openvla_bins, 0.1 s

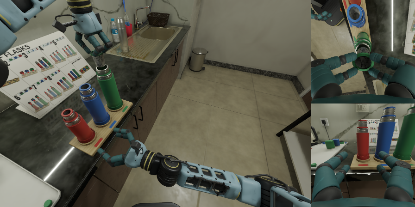R -160 142 453, -91 -30 27, 41 -67 62, 69, tips 19 -42 131, 19 43 132, -19 42 131, -19 -43 132. L -213 -177 464, 0 68 73, -81 -44 40, 22, tips 19 19 108, 19 -19 108, -19 -19 108, -19 19 108. Base. Camera 1367, 0 -68 -74

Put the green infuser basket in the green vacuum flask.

128 128 128 128 128 128 157 128 128 128 128 128 128 128 128 128 128 128 128 128 130 130 128 128 128 17 128 128 128 128 128 128 128 128 128 128 128 128 128 128 128
